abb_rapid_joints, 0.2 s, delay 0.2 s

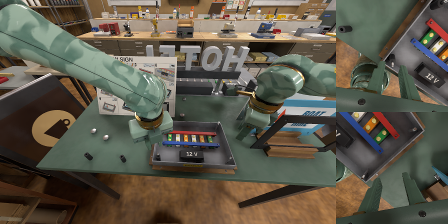R joints 128 60 -113 125 -110 99 -27, 418 -259 122, 1 0 -100, 85 -53 1, 39. L joints 138 14 -121 120 133 -68 128, 376 46 109, 0 0 -100, 36 -93 0, 26. Torso joints 261. Base. Head 0 44. Camera 180 1 449, 72 0 -69, 0 -100 0
T_ROB_R: MoveAbsJ [127.9,59.6,-113.4,124.6,-109.7,99.2,-26.6], vmax, fine, tool0;
T_ROB_R: g_MoveTo 39.0;
T_ROB_L: MoveAbsJ [137.7,14.3,-120.8,120.4,133.2,-67.5,128.4], vmax, fine, tool0;
T_ROB_L: g_MoveTo 26.1;
Set_torso [260.8];
Set_base [0.0,0.0,0.0];
Set_head [0.1,44.0];

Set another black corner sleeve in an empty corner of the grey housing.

T_ROB_R: MoveAbsJ [127.9,59.5,-113.4,124.6,-109.7,99.3,-26.6], vmax, fine, tool0;
T_ROB_L: MoveAbsJ [137.7,14.5,-120.8,120.5,133.2,-67.5,128.4], vmax, fine, tool0;
T_ROB_L: g_MoveTo 26.6;
Set_base [3.1,22.8,-2.9];
